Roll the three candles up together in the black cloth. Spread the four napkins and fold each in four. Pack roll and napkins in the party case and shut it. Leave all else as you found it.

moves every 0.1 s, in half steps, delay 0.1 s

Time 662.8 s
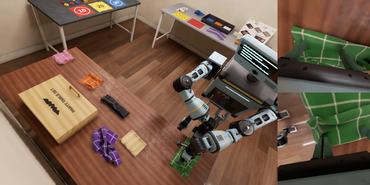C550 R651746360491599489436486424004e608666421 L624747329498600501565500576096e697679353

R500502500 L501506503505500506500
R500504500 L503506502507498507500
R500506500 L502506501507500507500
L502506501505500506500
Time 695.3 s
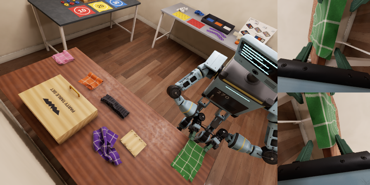C550 R650754359455526415483403480064e613708440 L671754342423525441516597519063e776721333

R493498493506500495500 L493498493507500493500
R493496493507500493500 L496498492507500493500
R495496494510500492500 L495496494510500492500
R496496495511500491500e489482495 L496496495511500491500
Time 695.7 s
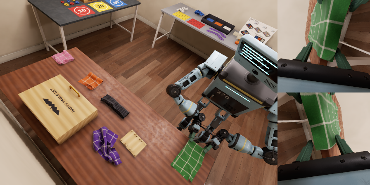C550 R649753357456533416478406474064e611706440 L670754340425533443522594526063e775719331

R498496496511500491500 L497496498511500491500
R498498496507500493500 L498496499509500494500
R498498499505500496500 L497496498505500496500
hold
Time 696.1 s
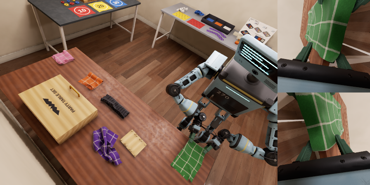C550 R648753357458540418473409469064e609703439 L669753340426540446527591532063e774718329

R498500499501500498500 L500500500
hold
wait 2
R500498500
L500498500
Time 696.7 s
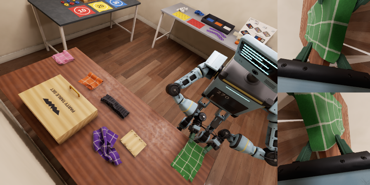C550 R648753357459541419472409468064e609703439 L669753340427541446527591532063e774718329

R500498500
R500498500
R500496500 L500498500
hold
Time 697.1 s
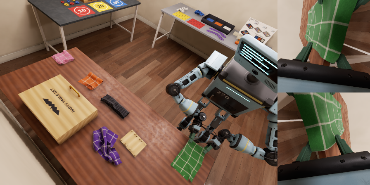C550 R648752357459541419472409468064e609702439 L669753340427541446527591532063e774718329

R500498500 L500498500
R500498500
R500496500 L500498500
hold
